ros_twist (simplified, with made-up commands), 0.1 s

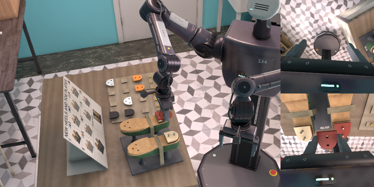R 365 -326 1022, 0 -1 -100, -76 -65 1, 52. L 511 35 1108, 0 0 -100, 0 -100 0, 110. Base. Camera 1447 172 2241, -64 -36 -67, -43 90 -8

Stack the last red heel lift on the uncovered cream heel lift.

right_twist: {linear: {x: 0.021, y: 0.076, z: -0.023}, angular: {x: 0.00, y: 0.00, z: 0.00}}
right_gripper: {position: 0.040}
left_twist: {linear: {x: 0.000, y: 0.000, z: 0.000}, angular: {x: 0.00, y: 0.00, z: 0.00}}
left_gripper: {position: 0.110}
cmd_vel: {linear: {x: 0.000, y: 0.000}, angular: {z: 0.00}}
